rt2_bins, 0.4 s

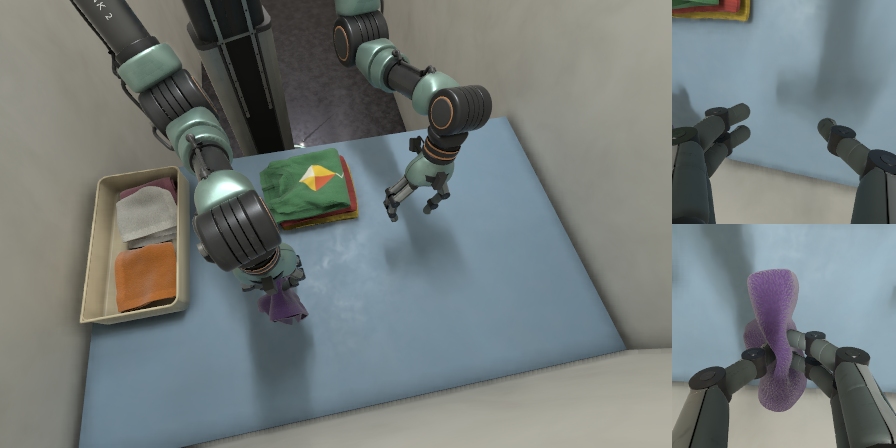R 583 -157 207, 0 1 -100, 16 99 1, 4, tips 0 -13 144, 12 8 146, -12 8 145. L 558 150 157, 17 -24 -95, 28 94 -19, 63, tips 0 41 145, 12 -39 147, -12 -40 147. Base. Camera 747 -127 760, -36 18 -92, 46 89 0

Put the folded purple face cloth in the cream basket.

0 128 128 128 128 128 128 255 128 128 128 128 128 128 128 128 128 128 128 128 128 128 128 127 128 128 128 128 128 128 128 128 128 128 128 123
